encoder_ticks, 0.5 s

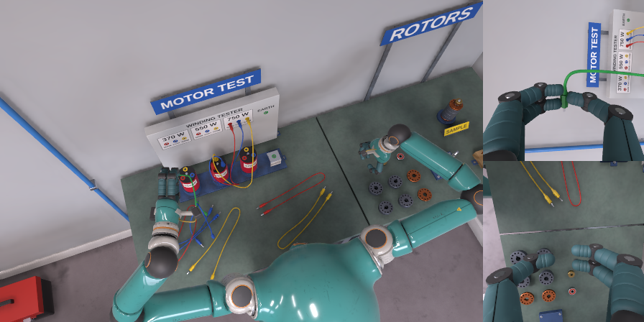R joints 100 117 -67 120 118 -79 27, 397 -377 193, 10 20 -98, 100 0 10, 22, tips 0 -20 129, 12 19 130, -12 19 131. L joints 138 111 -34 116 -80 74 -144, 374 293 654, 94 -32 -9, -8 2 -100, 4, tips 0 12 130, 12 -7 130, -12 -9 131. Torso joints 394. Base. Camera -72 202 1548, 42 -9 -90, -30 -95 -5
3184,3377,1284,3409,3385,1154,2360,22,0,-20,129,12,19,130,-12,19,131,3613,3312,1662,3363,1141,2891,413,4,0,12,130,12,-7,130,-12,-9,131,394,0,0,2048

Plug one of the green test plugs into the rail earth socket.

3184,3376,1285,3409,3385,1153,2361,22,0,-20,129,12,19,130,-12,19,130,3784,3115,1662,3467,1064,3090,664,0,0,-9,113,12,9,119,-12,11,118,394,0,0,2048
